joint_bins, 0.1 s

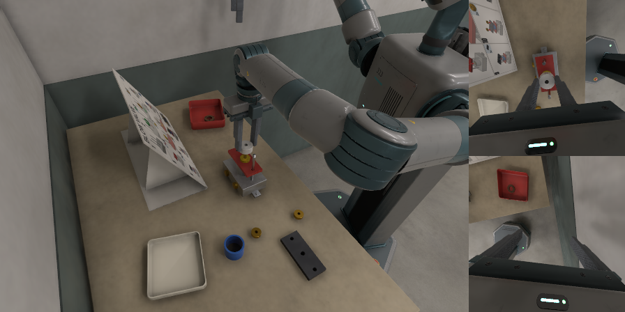R joints -18 131 26 87 128 -94 14, 521 -501 346, 0 0 -100, 0 -100 0, 128. L joints 109 24 -97 101 107 -87 5, 574 63 158, 0 0 -100, -94 -34 0, 42. Torso joints 629. Base. Camera 705 638 694, -12 -70 -71, -99 15 2

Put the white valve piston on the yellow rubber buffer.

128 128 128 128 128 128 128 255 126 128 127 129 125 130 129 72 128 128 128 128
